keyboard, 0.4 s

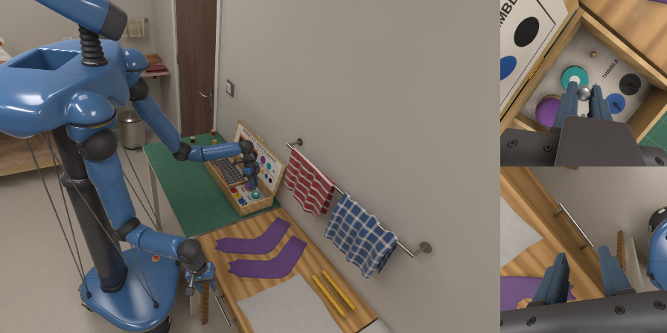R -54 1016 592, 26 97 1, -97 26 -3, 40. L 125 1012 1180, 28 94 -19, -56 0 -83, 18. Base. Camera 1108, 6 60 80, 99 -10 0

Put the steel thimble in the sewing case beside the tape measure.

L> d27 f20 s30 e2 x5
